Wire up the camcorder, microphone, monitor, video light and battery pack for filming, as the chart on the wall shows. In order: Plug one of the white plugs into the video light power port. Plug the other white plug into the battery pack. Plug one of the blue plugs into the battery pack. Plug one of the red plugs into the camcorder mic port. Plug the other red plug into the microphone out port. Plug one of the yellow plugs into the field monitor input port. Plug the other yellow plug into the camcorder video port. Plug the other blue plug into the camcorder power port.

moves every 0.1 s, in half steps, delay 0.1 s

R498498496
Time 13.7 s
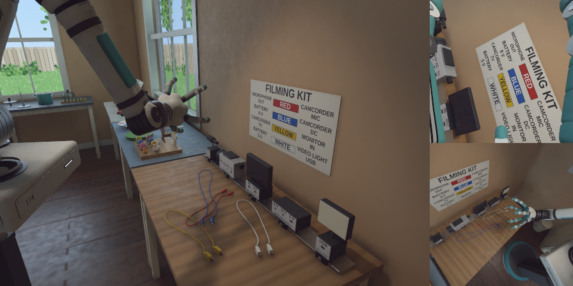C520 R471547468529507596595490472158t500410647i585472647m553573647r447573647l415472647e405455389

Rt500508503i496502502m498497502r503497502l504502502
Rt500537510i482508507m488484507r512485507l518508507
R497498499t500569507i461516510m475466510r526467510l538517510
Rt500590489i450520507m468457507r533458507l549522507
Rt500577476i455517502m471461502r530461502l545519502
Rt500545479i472511499m482476499r519476499l528512499
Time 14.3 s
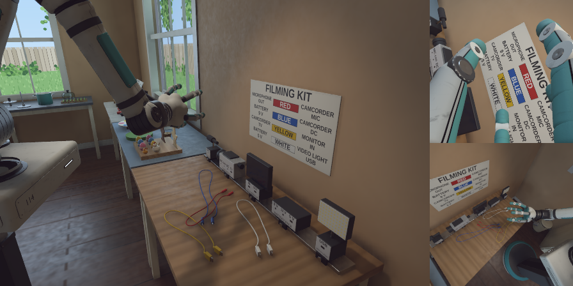C520 R471547469529507595595490472074t500476655i554486656m532545656r469546656l446487656e405455389

Ri494503500m496495500r504495500l507503500
Rt500506496i497501499m498498499r502498499l502501499
Rt500496502i494500491m497496491r502495492l506499491
Rt500490506i492499474m496493474r503493475l510498474
Rt500479513i499496458m500499458r499498458l503495459
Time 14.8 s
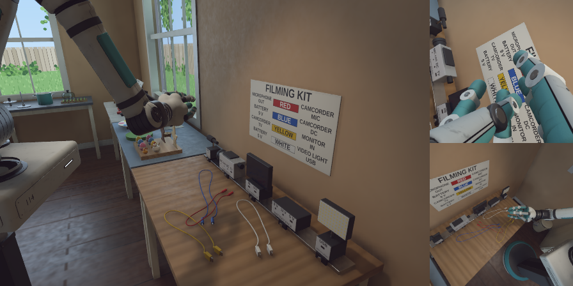C520 R471547469529507595595490472034t500523633i526496654m515522654r486523654l473498654e405455389

Rt500485509i505496463m504505463r496504464l496495465
Rt500489507r497506475l492496478
Rt500493504m502503492r498503491l496498491
Ri503499497m501502497r498502497l497498496
Rm499499500r500499500l500500499
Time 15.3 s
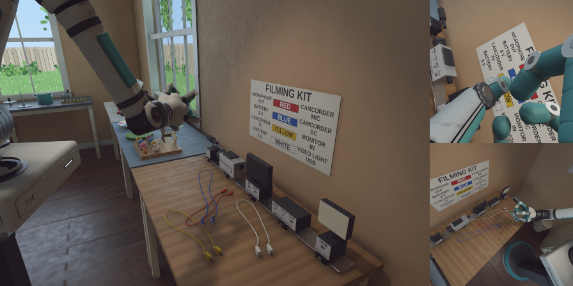C520 R471547469529507595595490472021t500504645i524492610m515521610r485521610l476493610e405455389

Rm496494502r504494502l507502502
Rm498497504l503501504
Rm499499505r505494502l502501504
Rm501501506r505494502l498500506
Rm501501506r505494501l498499506
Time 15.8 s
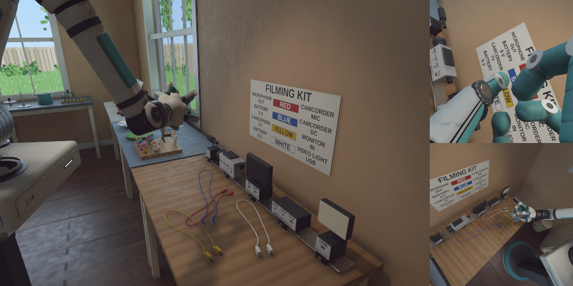C520 R471547469529507595595490472012t500500647i526492608m513518613r488516612l479493612e405455389

Rm501501506r505494501l498499506
Rm501502506r504494501l498499506
Rm501502506r504493501l498499505
Rm502502505r504493500l498499505
Rm502503505r505494500l498499505
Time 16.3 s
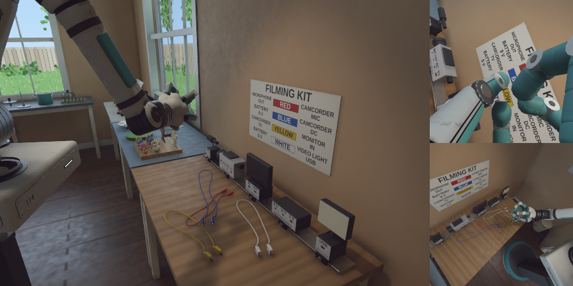C520 R471547469529507595595490472007t500500647i526492608m515520622r495507614l476492622e405455389

Rm502503505r505494500l497499505
Rm502503505r505494498l497499505
Rm502503505r505493495l497499505
Rm502503505r505493494l497499505
Rm502503505r504493493l497499505
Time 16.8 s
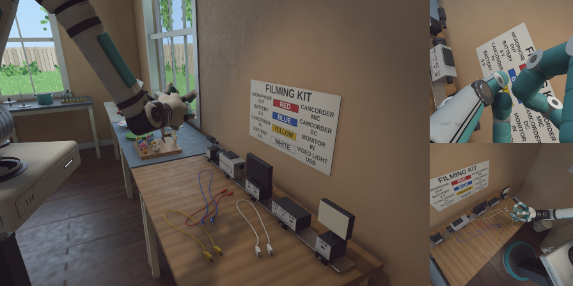C520 R471547469529507595595490472006t500499647i526492608m518524630r502498614l472491629e405455389

R496496495m502503505r504493492l496499505
Rm502503504r504493492l496499505
R496496495m503503504r504494491l496499504
Rm503504504r504494491l496499504
Rm503504504r504495491l496499504
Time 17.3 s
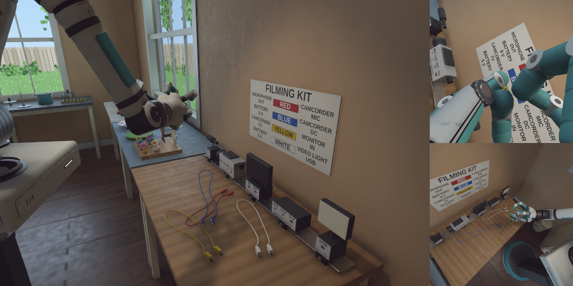C520 R471546468529507595595490472018t500499647i526492608m521529637r508489603l466489637e404454389

Rm503504504r503496492l495499504
Rm503504504r502497495l495499504 B499505500
Rm503504503l495498504 B497512500
Rm503504503l495498503 B496520500
Rm503504503l495498503 B494528500
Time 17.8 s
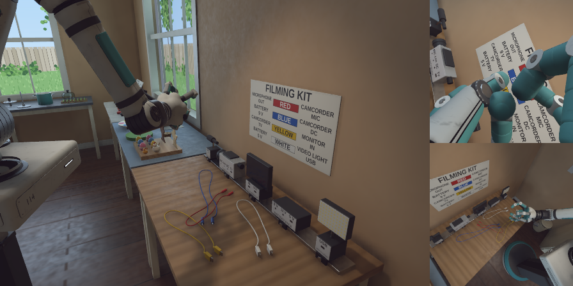C520 R471546470529507596595490472027t500500647i526492608m526535644r512483593l459487643e403454391

Rl496499502 B493535500
B492541500
B491545500
B490549499
B489552499
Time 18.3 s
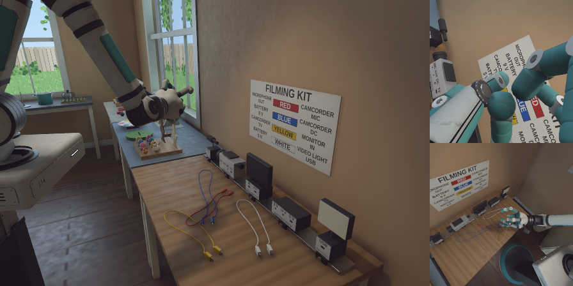C520 R465546490529507596595490472031t500500647i526492608m529540647r513483593l454485646e398454411

B488553500
B489553500
B489552500
B490550500
B490547500
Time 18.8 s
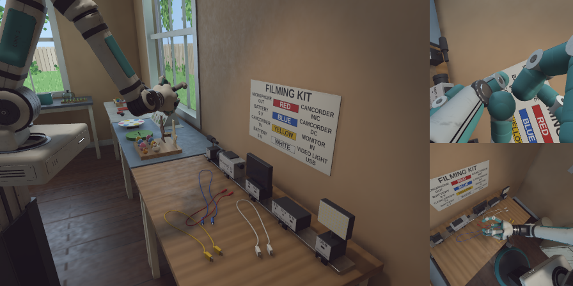C520 R456546518529507595595490472031t500500647i526492608m529540647r513483593l454485646e389454439

B491542500
R498498496 B493536500
B494529500
B495522500
B497515500
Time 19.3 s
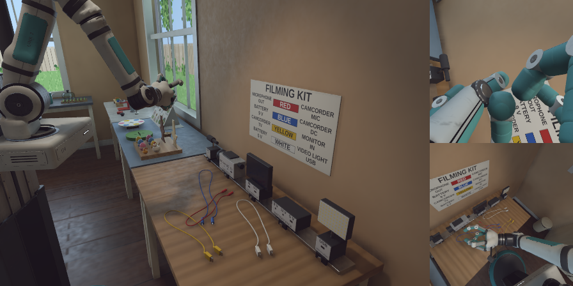C520 R450546540529507595595490472031t500500647i526492608m529540647r513483593l454485646e383454460

B499507500
hold
hold
hold
hold
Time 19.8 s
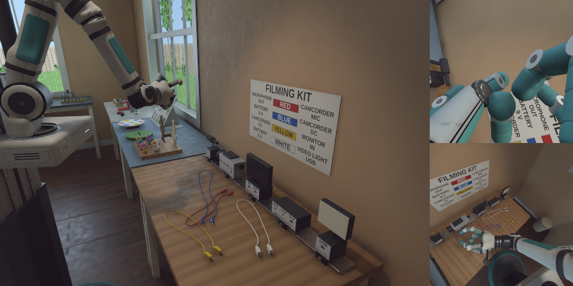C520 R449546543529507595595490472031t500500647i526492608m529540647r513483593l454485646e382454464

hold
R498502496
R498512496e500514500
R498524496e497528499
R497536497e498538501
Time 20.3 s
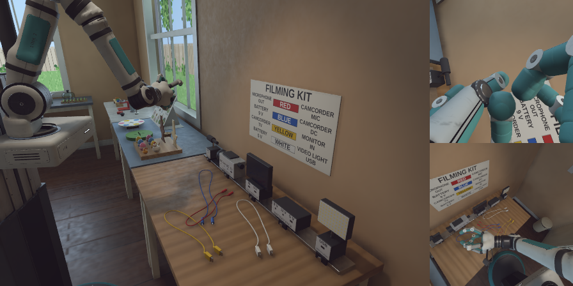C520 R449548543529507595595490472031t500500647i526492608m529540647r513483593l454485646e382456464

R497544497e505542502
R499548498e508544503
R499544498e505544502
R498540496e500542500
R497538497e498540501
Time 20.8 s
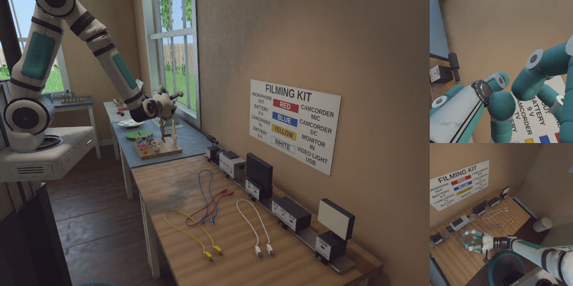C520 R449560543529507595595490472031t500500647i526492608m529540647r513483593l454485646e383467465

R497538497e500540500
R499538498e501540502
R499536498e497540499
R498538496e498542501
R497538497e500542500
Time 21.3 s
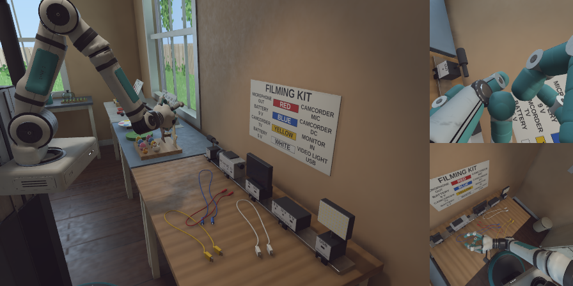C520 R449571543529507595595490472031t500500647i526492608m529540647r513483593l454485646e383478465

R497536499e498540501
R497538499e500540500
R498538496e500540500
R498538496e500540500
R499534498e497538499
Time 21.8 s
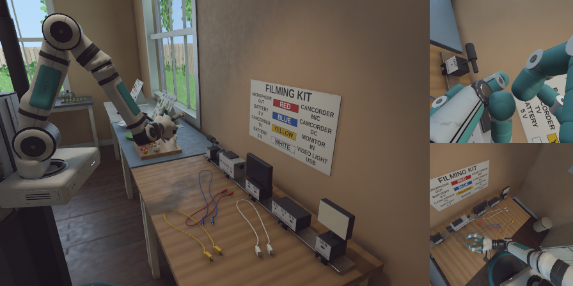C520 R449583543529507595595490472031t500500647i526492608m529540647r513483593l454485646e383490465

R497526499e488534496
R497514497e488522496
R497502497
hold
R499500498
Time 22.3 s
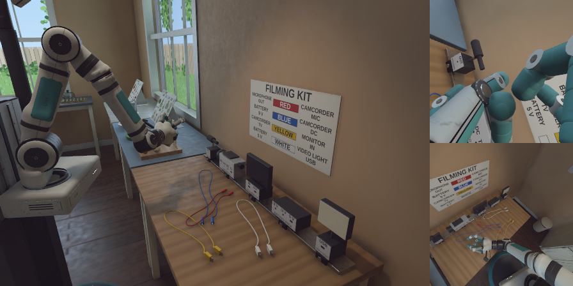C520 R449589543529507595595490472031t500500647i526492608m529540647r513483593l454485646e381497464

hold
hold
R506502489496504506500
R516508476493512516500
R531514459490522528500
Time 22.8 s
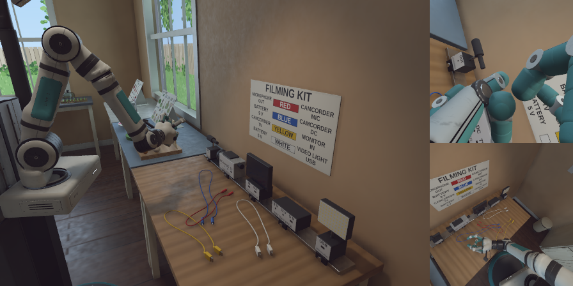C520 R450589542530509595595491471031t500500647i526492608m529540647r513483593l454485646e381496464

R546522444485530538500
R556528432485540547500
R561530428484546552500
R561530428485550549500
R564530429488554546500
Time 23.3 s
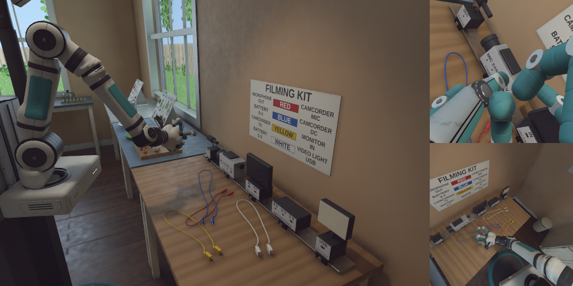C520 R463597527549535580580520443031t500500647i526492608m529539647r513483593l454485646e374494459

R564530429492558544500
R564530429493560542500
R562532429494562539500
R562532429496564534500
R563530431496564528500
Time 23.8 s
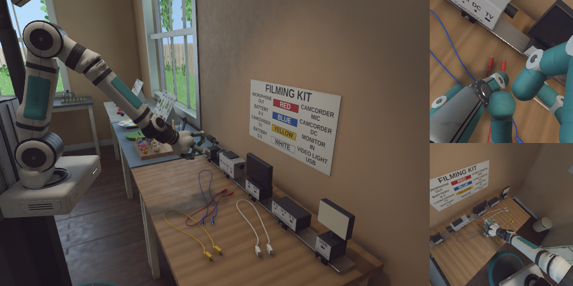C520 R481607507562563546526539412031t500500647i526492608m529539647r513483593l454485646e374494459

R559530437497562525500
R546522449497554519500
R537514459498542512500
R532510463498538505500
R534512462498538505500
